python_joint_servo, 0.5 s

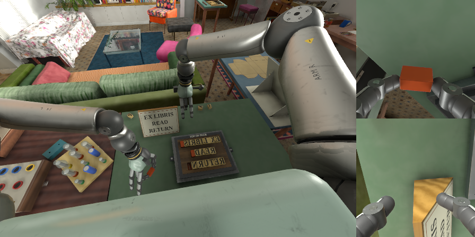R joints 108 18 -121 85 -67 19 -23, 588 -115 168, 0 -1 -100, -100 0 0, 47, tips 0 -33 145, 23 103 129, 0 32 147, -23 103 129. L joints 91 38 -113 136 -61 -1 -34, 267 100 95, -26 -19 -95, 78 -62 -9, 33, tips 0 27 145, 23 -94 136, 0 -24 147, -23 -95 136. Torso joints 786. Base. Head -9 54. Camera 128 -10 682, 57 -9 -81, -15 -99 0
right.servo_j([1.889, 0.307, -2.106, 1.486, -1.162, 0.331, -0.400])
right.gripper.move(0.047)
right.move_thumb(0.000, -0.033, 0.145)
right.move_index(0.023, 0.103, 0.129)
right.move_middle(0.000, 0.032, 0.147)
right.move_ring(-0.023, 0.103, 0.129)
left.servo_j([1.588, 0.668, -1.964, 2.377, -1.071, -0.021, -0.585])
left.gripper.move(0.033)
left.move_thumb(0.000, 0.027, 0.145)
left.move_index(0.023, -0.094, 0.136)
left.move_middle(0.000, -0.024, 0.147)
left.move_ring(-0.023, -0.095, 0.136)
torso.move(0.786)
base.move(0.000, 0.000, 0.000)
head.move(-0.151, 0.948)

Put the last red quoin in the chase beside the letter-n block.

right.servo_j([1.888, 0.308, -2.106, 1.487, -1.161, 0.329, -0.399])
right.gripper.move(0.048)
right.move_index(0.023, 0.102, 0.129)
left.servo_j([1.469, 0.302, -1.849, 2.211, -1.042, -0.175, 0.111])
left.gripper.move(0.018)
left.move_thumb(0.000, 0.023, 0.144)
left.move_index(0.023, -0.090, 0.138)
left.move_middle(0.000, -0.019, 0.146)
left.move_ring(-0.023, -0.090, 0.138)
